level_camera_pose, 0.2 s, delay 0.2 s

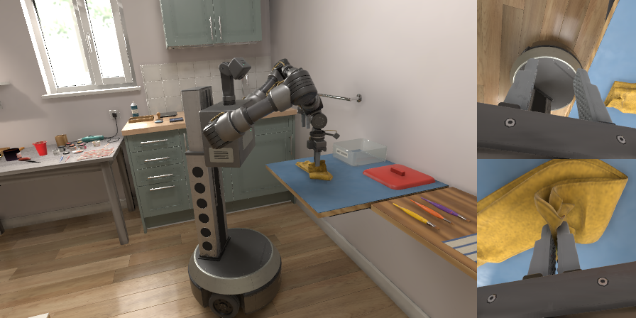R 337 473 1238, -1 100 0, 6 0 -100, 5. L 366 370 1592, 0 100 0, 28 0 -96, 42. Base. Camera 531, -2 32 95, 100 7 0
R584618560499600500506500400005 L591592648500600500528500404042 B500500500

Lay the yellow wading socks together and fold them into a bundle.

R586625563500600499513499401042
